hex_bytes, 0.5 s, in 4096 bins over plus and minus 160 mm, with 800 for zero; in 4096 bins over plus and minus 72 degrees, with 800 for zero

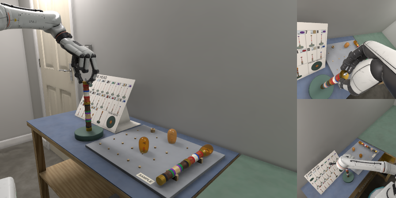R -297 145 973, 0 100 1, 98 0 -19, 24, tips 21 43 176, 34 88 178, 9 89 178, -15 61 79, -31 60 72. Base. Camera 429, 0 24 97, 100 0 0

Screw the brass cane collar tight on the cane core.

8117FD8017FB7FB9EEEF18087E68057FF8137FE800800800800800800800800800800800800
